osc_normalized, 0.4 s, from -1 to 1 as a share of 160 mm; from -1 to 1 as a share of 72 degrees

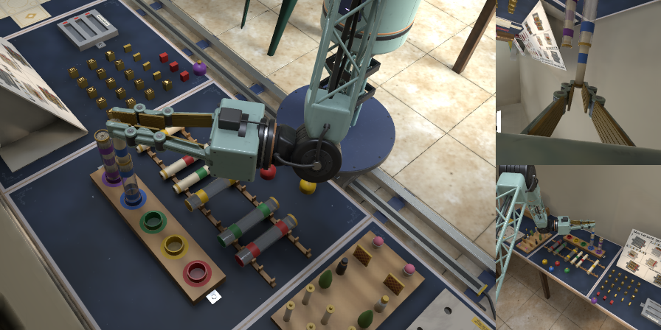R 968 164 266, 65 -76 1, 76 65 0, 20. Base. Camera 1202 711 896, -43 -43 -79, -75 66 5

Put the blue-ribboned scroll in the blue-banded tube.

[0.002, 0.002, -0.349, -0.001, -0.002, 0.003, 0.88, 0.000, 0.000, 0.000]
